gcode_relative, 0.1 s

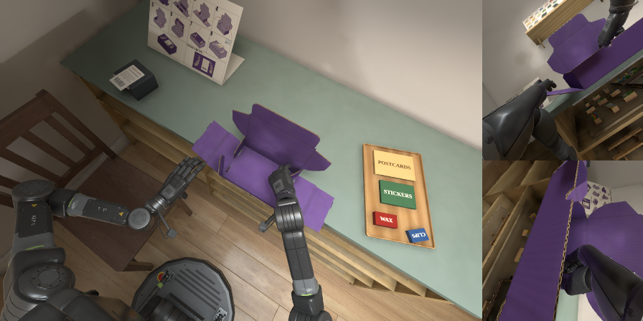R 651 -86 826, 62 -25 -75, 40 91 3, 0, tips 14 41 123, 21 54 125, 3 53 124, -12 66 121, -31 79 111. L 484 192 794, 73 -10 -68, -68 8 -73, 96, tips 16 36 107, 21 -130 107, 4 -131 108, -13 -131 105, -31 -125 83. Base. Camera 319 -62 1602, 37 18 -91, 54 -84 5

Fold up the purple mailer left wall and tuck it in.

T2 G91 G1 X0.0 Y-2.2 Z-14.1 A-0.8 B-2.5 C0.2 S96.0
